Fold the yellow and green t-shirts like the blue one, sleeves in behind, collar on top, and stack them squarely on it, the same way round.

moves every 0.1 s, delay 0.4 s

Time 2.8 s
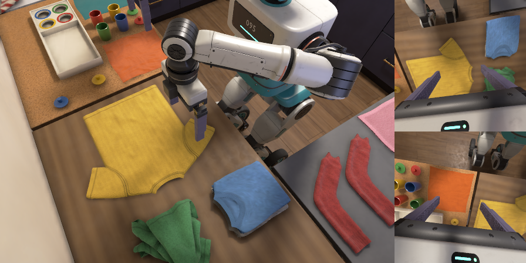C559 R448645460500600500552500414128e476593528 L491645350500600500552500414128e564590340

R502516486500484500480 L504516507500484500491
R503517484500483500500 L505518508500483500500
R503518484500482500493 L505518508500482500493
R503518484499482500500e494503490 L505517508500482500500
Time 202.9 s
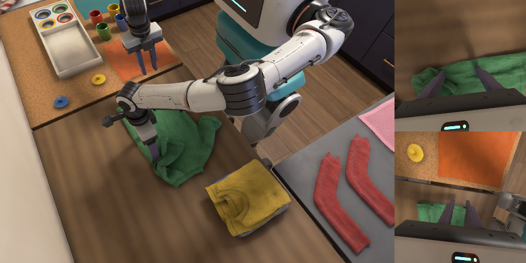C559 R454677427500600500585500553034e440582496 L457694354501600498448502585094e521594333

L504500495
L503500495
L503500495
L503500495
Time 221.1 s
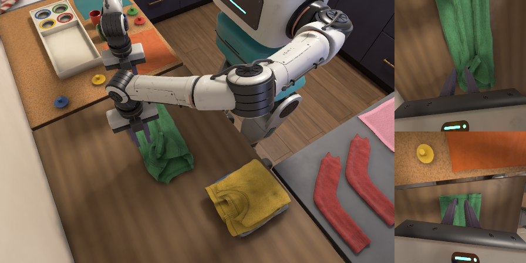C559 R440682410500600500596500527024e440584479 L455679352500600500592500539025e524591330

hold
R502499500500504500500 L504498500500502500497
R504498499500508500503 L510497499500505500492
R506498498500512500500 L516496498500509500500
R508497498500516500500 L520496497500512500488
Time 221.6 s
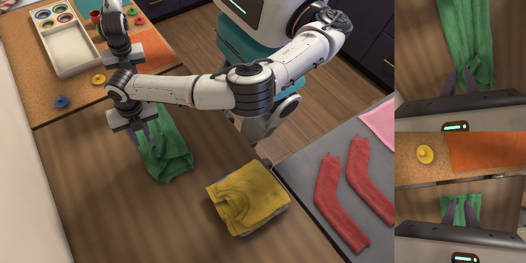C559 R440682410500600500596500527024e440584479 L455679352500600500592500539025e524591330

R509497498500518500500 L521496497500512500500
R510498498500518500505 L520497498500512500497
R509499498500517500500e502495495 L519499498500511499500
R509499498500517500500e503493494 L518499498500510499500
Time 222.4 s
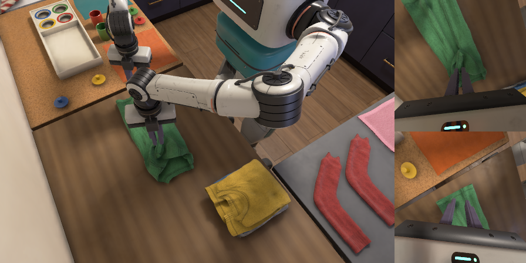C559 R446680409499600500599501486029e441581477 L469677350500600500599500513009e534588322

R510502497500517500500 L515507498500509499500
R510502497500518500500 L513510498500508500500
R509503497500518500500 L510512499500506500500
R508503497500517500500 L508514500500505500500
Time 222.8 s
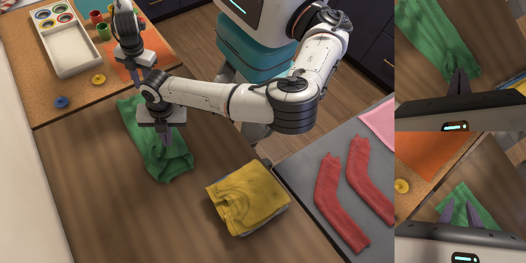C559 R450680408500600500591500459038e442579475 L476678349500600500600500498000e540587319

R507504497500515500500e503497492 L505517501500503500500
R506505496500513500500e503498492 L502519501e495506500
R504505496500510499500e501500494 L501518501500501500500
R502504498500506499500 L500514501
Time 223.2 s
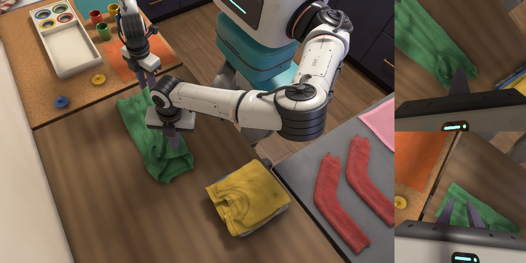C559 R454681407500600500577500436038e443578472 L481682349500600500599500487000e544589316

R501502500500503500500 L501510500
L500507499
R500500500 L500506500
L500506500
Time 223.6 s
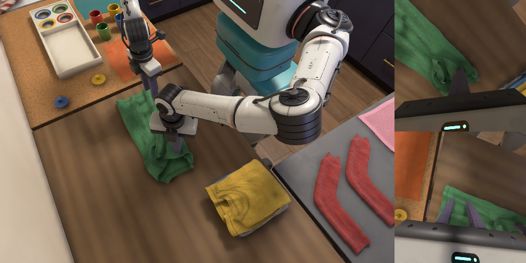C559 R457683405500600500564500423038e444577469 L482690349500600500599500484000e543592316

L500506500
L500506500500500500510
L500504500
hold
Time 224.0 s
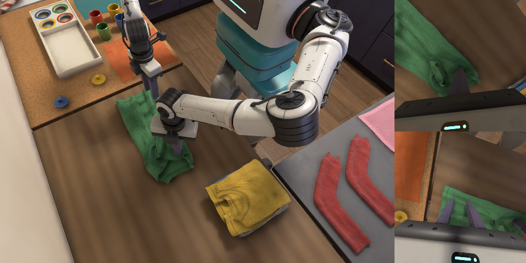C559 R457684405500600500563500422038e444577468 L482693349500600500599500484000e542594316

hold
hold
hold
L500501500500500500512
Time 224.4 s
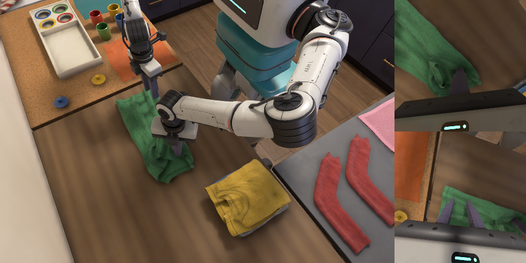C559 R457684405500600500563500422038e444577468 L482695349500600500599500484000e542595316

L498501500500500501500
L495500501501500502511
L494500501501500502500
L495500501500500502511
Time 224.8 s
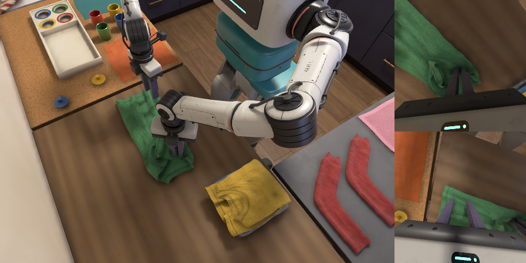C559 R457684405500600500563500422038e444578468 L482695349499600500599501484018e542595316

L494499501500500503500
L494499501501500503511
L493499501501500503500
L494500501500500503510
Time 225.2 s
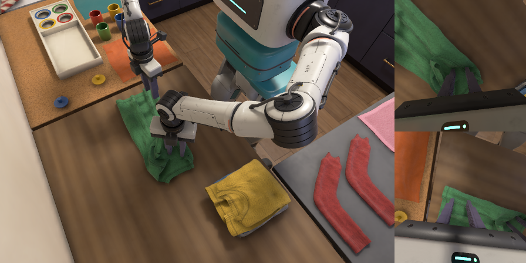C559 R457684405500600500563500422038e444578468 L480695349497600501599503484040e542595316

L494499501500500503500
L494499501501500503511
L494499500501500503500
L495499500500500503510
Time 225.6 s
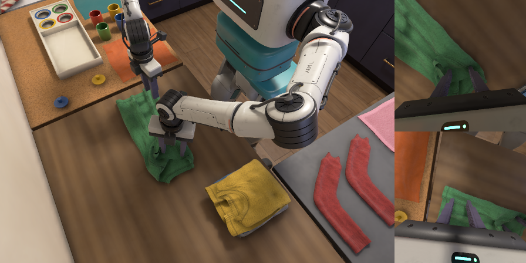C559 R457684405500600500563500422038e444578468 L478694350493600501598507484061e542595316

L494499501500500503500
L494500501501500503511
L493499501501500503500
L494500501500500503500
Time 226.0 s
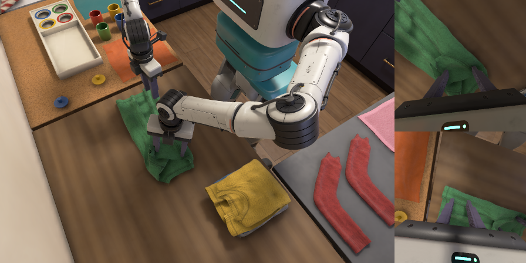C559 R457684405500600500563500422038e444577468 L475693350488599502598512484082e543595316

L494500501500500503500
L495500501501500503500
L496500501
hold
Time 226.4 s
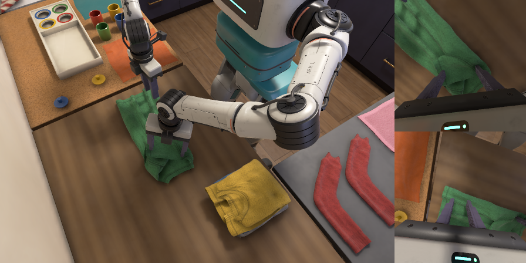C559 R457684405500600500563500422038e444577468 L473693351485599502598516484094e543595316

hold
hold
hold
hold
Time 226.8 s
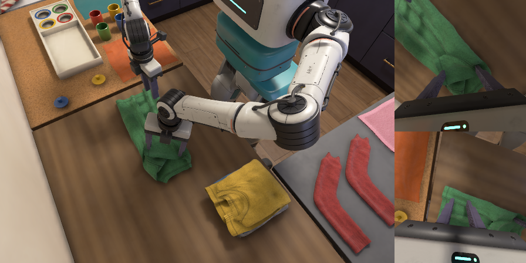C559 R457684405500600500563500422038e444578468 L471692351482598503597518484094e543596316

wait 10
L499492500
L498483500500499501497
L496475499501496500500
L495472497502492498493e501484502
L494478497502487497500
L494488499502484497496
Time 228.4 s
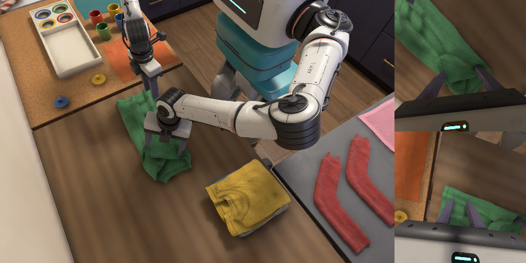C559 R457684405500600500563500422038e444578468 L470690351481598503597519485094e543595315

L494494499502482497500
L494496498502482497495
L494497499502482497500
L494497499502482497496
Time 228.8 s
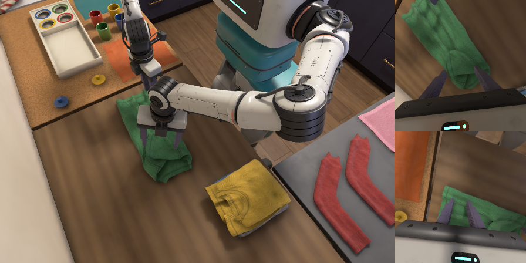C559 R457684405500600500563500422038e444578468 L468680350484599503599516500083e543589316

L495498499502482497500
L495498499502482497496
L495499500502482497500
L495500500501482497496
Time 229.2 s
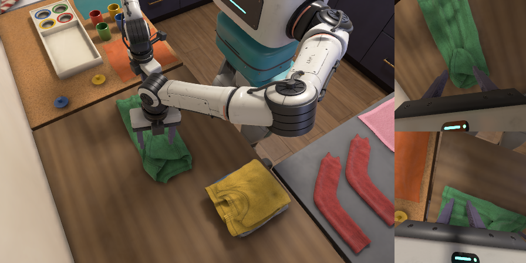C559 R457684405500600500563500422038e444578468 L466678350488599502595511528074e540589319

L495500500501482498500
L495500500501481498496
L494500500500481498500e492497507
L494500501500482498496e491496508
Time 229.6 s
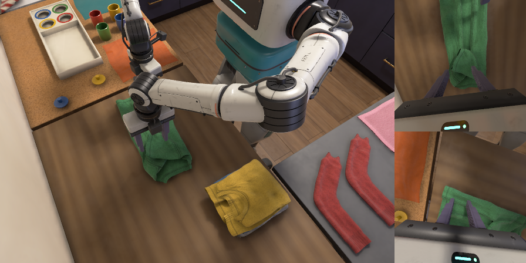C559 R457684405500600500563500422038e444578468 L463677349492600502584505553066e536589321

L494500501500482499500e492497507
L494500501500482499496
L494500501500482498500
L494500502500482498497
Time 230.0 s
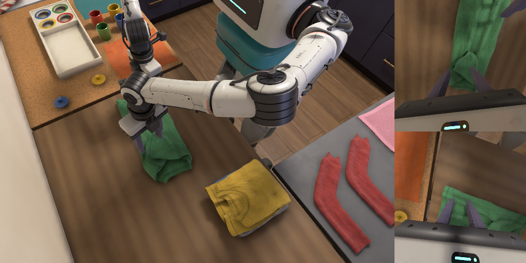C559 R457684405500600500563500422038e444578468 L461677349495600501566502575058e532588324

L494500503500481499500
L494500503500481499497
L494500503500482499500
L494500505500482499500
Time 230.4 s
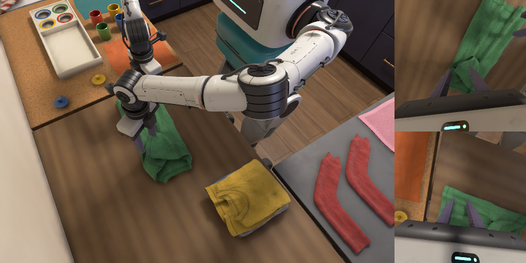C559 R457684405500600500563500422038e444578468 L458677350498600500542501591051e529588327

L495500505500482499500
L495500506500482500496
L495501508500481500500
L494500509500481500500
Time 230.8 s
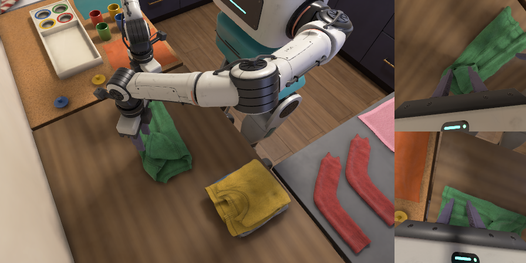C559 R457684405500600500563500422038e444578468 L456677351499600500515500599048e525588330

L492501512500482500500
L491502514500482500497
L489503517500481500500
L487503521500481501500
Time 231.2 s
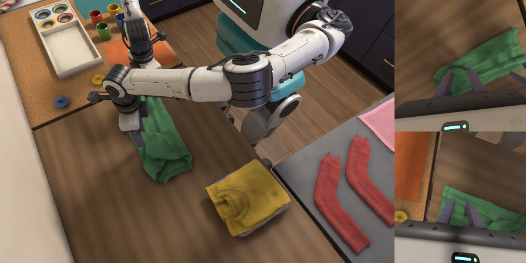C559 R457684405500600500563500422038e444578468 L453677355500600500486500599044e522588333

L484504527500483501500
L481505532500484500500e481504530
L479506536500488500500
L478507537500492500500
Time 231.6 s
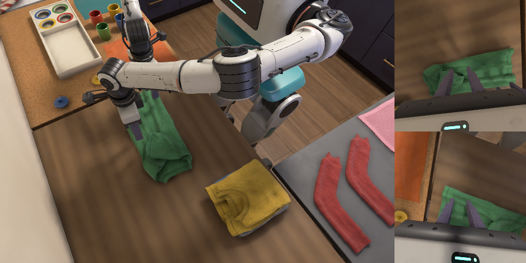C559 R457684405500600500563500422038e444578468 L449678361500600500458500591041e518588338

L481508533500496500500
L484507527500498501500
L488505520500499501500
L493503514
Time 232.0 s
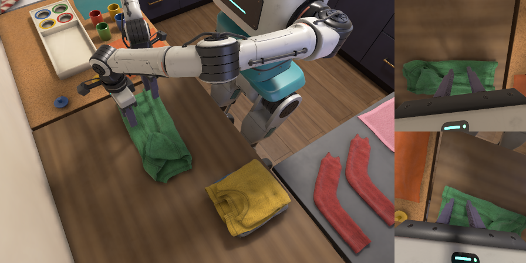C559 R457684405500600500563500422038e444578468 L440681376500600500440500580041e509591351

L496501507
hold
L500500499
hold
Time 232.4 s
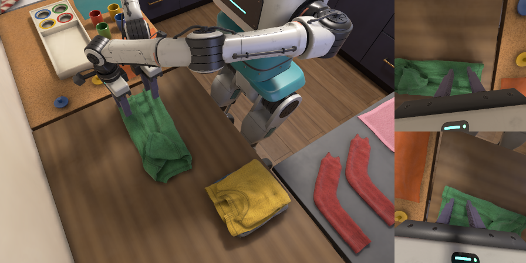C559 R457684405500600500563500422038e444578468 L434683387501600500437500578041e504597364

B500500499
B500500490
B500500475
L500500502 B500500464
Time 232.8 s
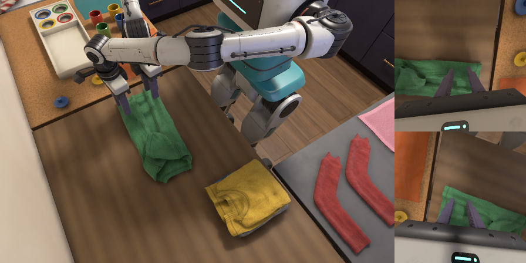C559 R457684405500600500563500422038e444578468 L434684388500600500437500578041e503598366

B500500466
B500500480
L500500498
hold
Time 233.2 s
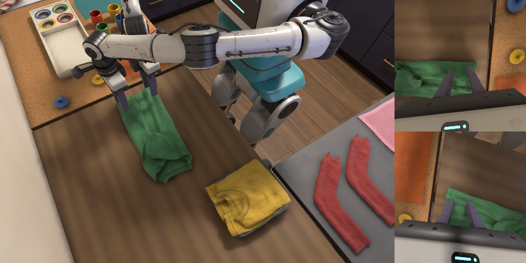C559 R455684410500600500559500419038e445578472 L431684394500600500441500581041e501598368

hold
hold
R500503500 L500503500
R500506499 L500506499
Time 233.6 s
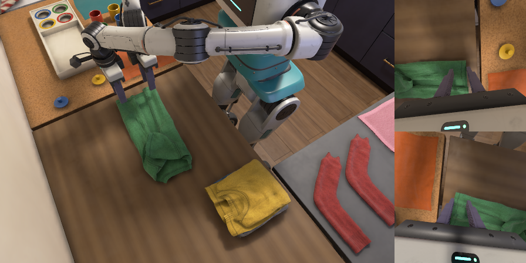C559 R454684416500600500555500416038e447578480 L429684401500600500445500584041e496598372

R501510498500501500500 L501510498500501500500
R501513498500502500500 L501513497500502500500
R500514498500502500500e497512496 L501514496
R500514498e495517500 L501514497500501500500
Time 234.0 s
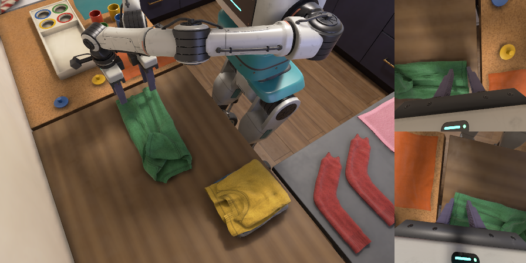C559 R454684415500600500555500416038e447578479 L429684400500600500445500584041e496598372

R500510499500501500500e496514501 L500510499
R500506500 L500506500
R500507499 L501507500
R500509499 L501509499
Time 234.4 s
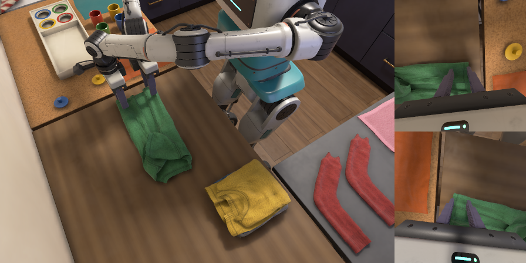C559 R454690414500600500553500415038e446582477 L429690399500600500447500585041e496601371

R500508500 L500508500500501500497
R500505500 L499505500500501500496
R500503500 L500503500500500500509
hold
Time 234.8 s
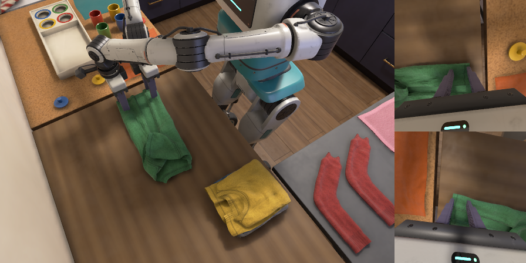C559 R454694414500600500552500415038e445586477 L430694399500600500447500585041e496603371

hold
R500503501500500500494 L500502499500500500495
R500503500
hold
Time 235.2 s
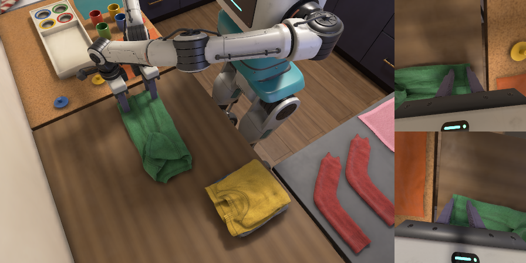C559 R454695414500600500552500415038e445587477 L430695399500600500448500585038e496605372

hold
hold
hold
R501503500500500500493 L500502499500500500493
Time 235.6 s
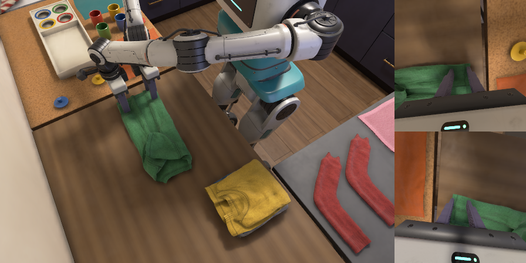C559 R454695414500600500552500415038e445587477 L430695399500600500448500585036e496605371

L501502498
R502503499500500499493 L502502498499500500493
R502503498 L502502497
R502503498500500500493 L502503497500500499492
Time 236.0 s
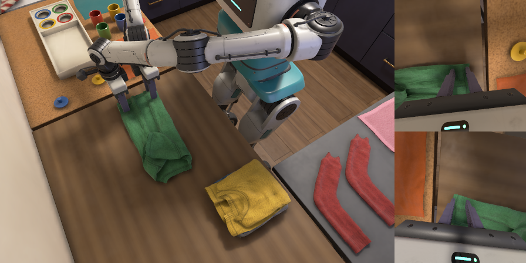C559 R454695414500600500552500415026e445587476 L429695399500600500448500585027e496605371

R503503497 L502503497
R503503498500500499494 L502503497500500500495
R502503498500500499500 L502503496
R502503498 L502503496500499499495
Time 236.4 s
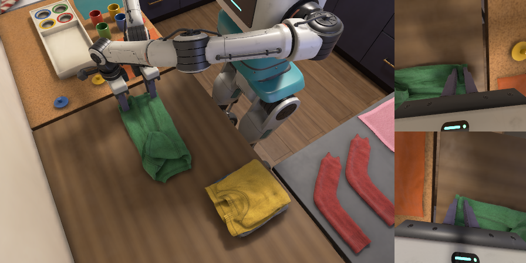C559 R454695413500600500552500415014e445587476 L430695398499600500448500585014e496604370

R503503497 L502503496500499499495
R503503497 L502503496
R503503497 L502503496
L502503496
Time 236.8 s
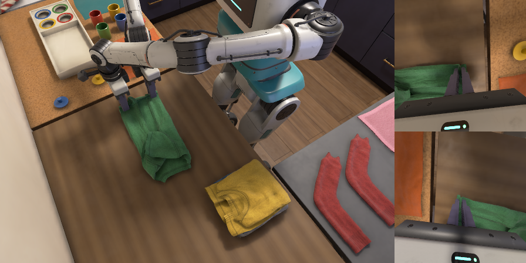C559 R455695412500600500552500415008e445587475 L431695397499600500448500585006e496603369

R502503499
hold
hold
R501497499 L500497498500500500500
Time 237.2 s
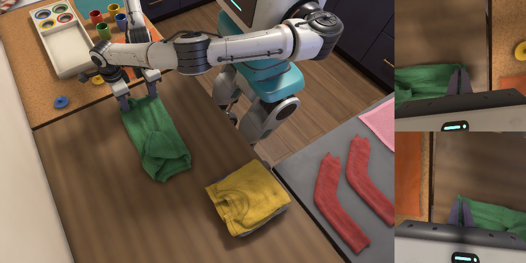C559 R456695411499600500552500415008e445588474 L431695396500600500448500585006e496603368

R502491498 L500491498
R501482497501500501500 L500482498501500501500
R501475497502500501500e505483496 L500474498502500501500
R503472495503500501500 L501471495503501502500
R503472493503501502500 L502473493503501502500
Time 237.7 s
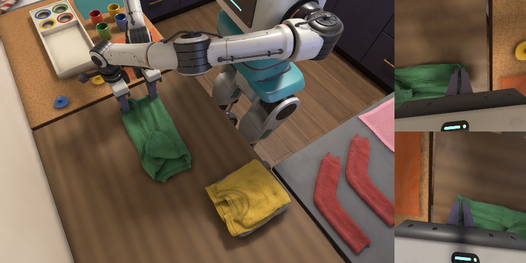C559 R456694411500600500552500415008e445587474 L431695396500600500448500585006e497602367

R504474491503501502500 L503474492503501501500
R504474490504501502500 L504474492503501501500
R504475490504501501500 L504474490503501502500
R505475489503501501500 L504475489503501502500
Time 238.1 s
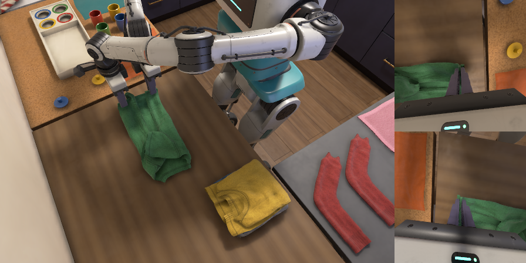C559 R456685409498600503552503415007e447581473 L432685394498600503448496585006e498595362

R506476489503501502500e511486487 L505476489503501501500
R506476488503501502500 L506476488503501501500
R507477486503501501500 L507477486503501501500
R508479484503501501500 L507479485503501501500
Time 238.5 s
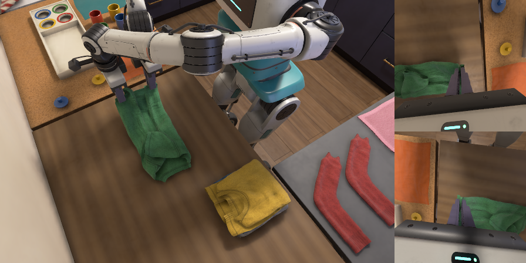C559 R458673405496600508551509414007e451576468 L433673391495600508450491586006e502588353

R509482482503500502500 L508482483503500502500
R510484480503500502500 L509484481503500502500
R510488482 L509488482503501501500
R508492485502501501500 L508491485502501501500
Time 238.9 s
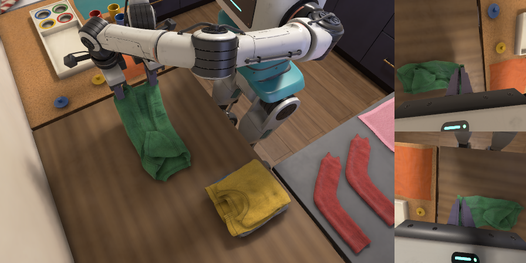C559 R461662400493599512549514414007e455571462 L436662385493599512451486586006e507582346

R505495489 L506494489
R505497492501500501500e508498490 L504496492501500500500
R502498496e506497495 L502499496
hold
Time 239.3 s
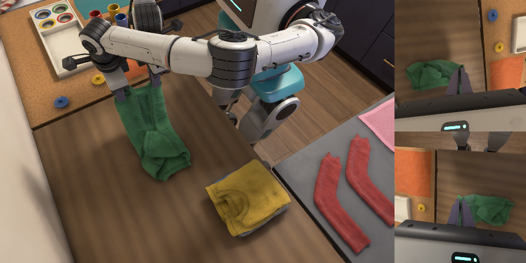C559 R465655391491598516548519414007e461570453 L440655377491598517452481586006e514579337

hold
R500500500
hold
hold
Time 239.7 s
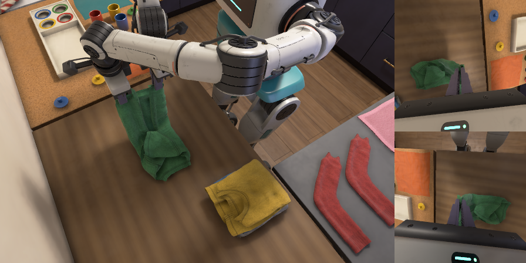C559 R467653388490598518547521414007e464569448 L442653374490598518453479586006e517579333

R499501501 L499500501 B500500501
R499501502 L498500502 B500500503
R499500502500501500500 L498500503 B500500506
R499500502 L498500503500501501500 B500500510
R498500504500501500500 L498500504500502501500e498497503 B500500512
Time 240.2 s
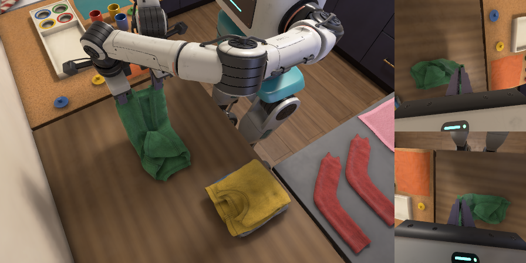C559 R467653388490598518547521414007e465569448 L442653374490598518453479586006e517579333

R497500505500502500500 L497500506500502500500 B500500514
R495499507500503500500 L494500509500502500500 B500500516
R495500508500503500500 L493500511500502500500 B500500519
R495500509500503500500 L493500512500503500500 B500500520
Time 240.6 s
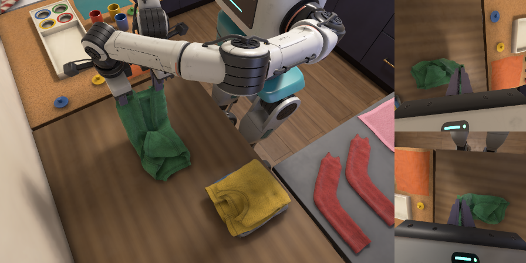C559 R468653387489598518549521415007e464569447 L442653372489598518452479585006e519579333

R494500510500503500500 L492500513500504500500 B500500521
R493500512500503500500 L491500515500504500500 B500500522
R492500513500504499500 L490500516500503501500 B500500523
R492500513501504499500 L490500516500504501500 B500500522
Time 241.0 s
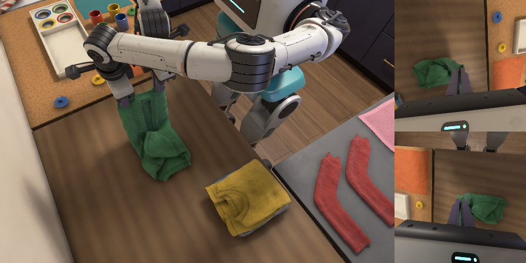C559 R469653385489598518550521416007e462568445 L444653370489598518450479584006e521579335

R492500513501504500500 L490500517500504500500 B500500522
R492500514500504500500 L489500517500504500500 B500500521
R492500513500504500500e495494512 L489500517500504500500 B500500520
R492500513500504500500 L490500516500504500500 B500500519
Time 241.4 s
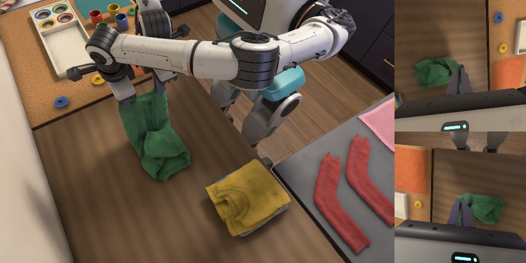C559 R469653384490598517551520416007e459568443 L444653369489598517449479584006e524580337

R493500512500504500500 L491500515500504501500 B500500517
R493500511500504500500 L491500514500504501500 B500500515
R494500510500504500500 L492500513500503500500 B500500513
R494500509501503500500 L493500512500503500500 B500500510
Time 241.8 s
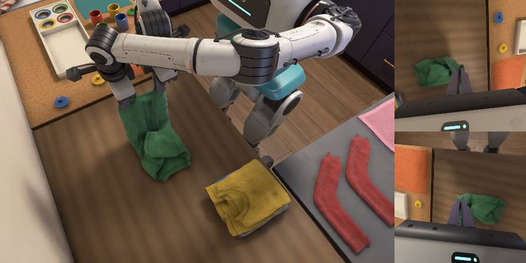C559 R469653384489598518551521417007e456566441 L444653370490598518449479584006e525582341

R495500508501502500500 L493500510 B500500507
R496500506500502500500 L495500507500502500500 B500500505
R497499505 L496500506
R498500504500501500500 L497500505500501500500
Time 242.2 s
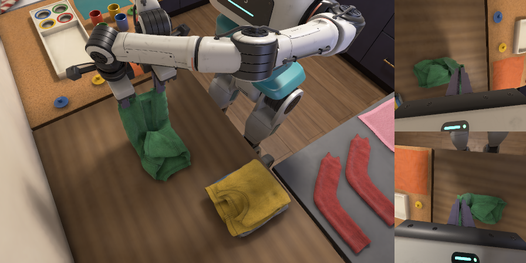C559 R469653385490598518550520416007e453565441 L444653370489598518450479584006e525583345

R499500503500501500500 L497500504
R499500502 L498500503500501500500
hold
hold
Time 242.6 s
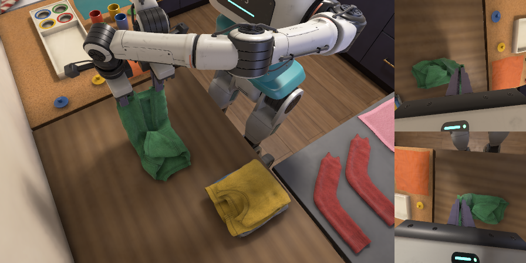C559 R468653387490598518549521415007e452565442 L443653372490598518451479585006e524584348

hold
Re496506500 L500500500
Re489516502
Re486524501
Re486527501
